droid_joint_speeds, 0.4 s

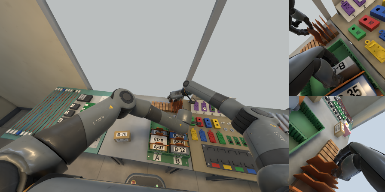R joints 57 42 -64 58 110 -48 -85, 687 -191 112, 28 -2 -96, 5 100 0, 13, tips 16 32 124, 25 61 125, 6 61 124, -13 40 67. L joints 81 -3 -109 70 63 -57 102, 463 -204 72, -30 1 -95, -95 5 30, 25, tips 17 -25 123, 25 -66 125, 6 -67 124, -14 -43 56. Torso joints 789. Base. Camera 130 6 744, 68 6 -73, 9 -100 0

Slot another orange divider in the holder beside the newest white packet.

[-0.01, 0.00, 0.01, -0.02, 0.01, -0.01, -0.03, 1.00, 0.000, 0.017, 0.000, -0.002, -0.016, 0.000, 0.000, -0.016, 0.000, 0.000, 0.000, 0.000, -0.13, 0.01, 0.12, -0.04, -0.13, -0.09, -0.07, 0.70, -0.003, 0.031, 0.006, 0.001, -0.022, 0.004, 0.000, -0.017, 0.003, 0.000, 0.000, 0.000, -0.003, 0.000, 0.000, 0.000]
